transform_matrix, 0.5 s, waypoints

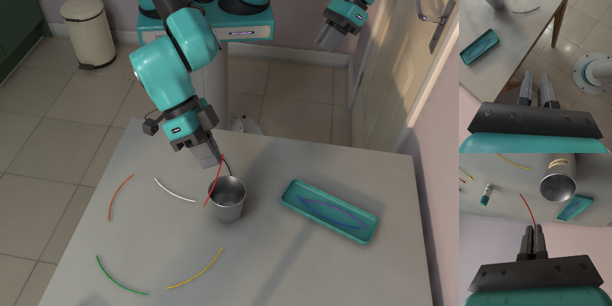R 895 -9 206, 47 41 -78, -87 38 -32, 2. L 562 284 211, 34 -55 -76, -94 -21 -27, 13. Camera 1354 -2 768, -64 4 -77, 7 100 -1
right matrix: -0.169 -0.866 0.471 0.895 -0.828 0.384 0.409 -0.009 -0.535 -0.321 -0.782 0.206; gripper: 0.002
left matrix: 0.009 -0.942 0.336 0.562 -0.806 -0.206 -0.555 0.284 0.591 -0.266 -0.761 0.211; gripper: 0.013

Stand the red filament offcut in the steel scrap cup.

right matrix: -0.353 -0.825 0.441 0.884 -0.616 0.560 0.554 0.017 -0.704 -0.076 -0.706 0.200; gripper: 0.000
left matrix: 0.009 -0.942 0.336 0.562 -0.806 -0.206 -0.554 0.284 0.591 -0.266 -0.761 0.211
